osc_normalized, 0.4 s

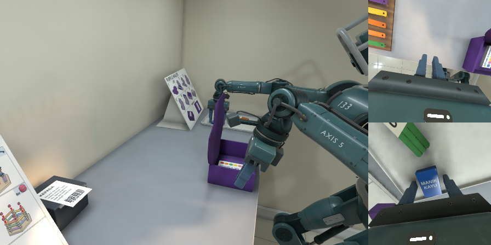R 584 -391 20, -1 0 -100, -99 12 0, 65. L 377 381 162, 32 0 -95, 0 -100 0, 15. Base. Camera 359 895 480, 29 -89 -35, -94 -33 5

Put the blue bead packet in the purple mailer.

[0.000, 0.001, -0.002, 0.000, 0.000, 0.000, 0.34, 0.000, 0.000, 0.000, 0.000, 0.000, 0.000, 0.72, 0.000, 0.000, 0.000]
